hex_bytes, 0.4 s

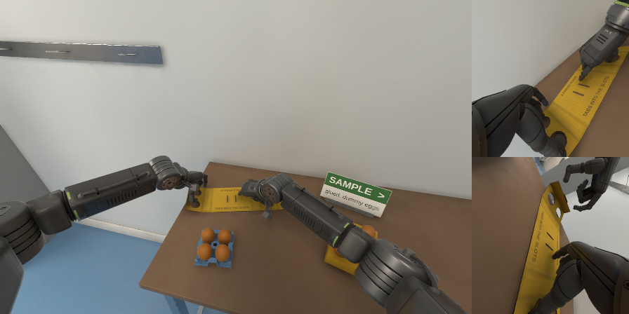R 58 561 524, 16 89 42, -90 -5 44, 62, tips 10 -12 102, 13 88 104, 5 37 62, -9 33 55, -18 33 50. L -120 502 493, 13 99 2, -33 6 -94, 38, tips 13 -5 96, 12 -74 96, 5 -37 62, -8 -34 55, -18 -33 50. Base. Camera 570, 0 58 82, 100 0 0

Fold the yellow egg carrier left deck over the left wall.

80080080080080080069A8008008008008008008008008008008008008008008005159157B47BB6DB56E878800800800800800800800800800800800800800800800800800800
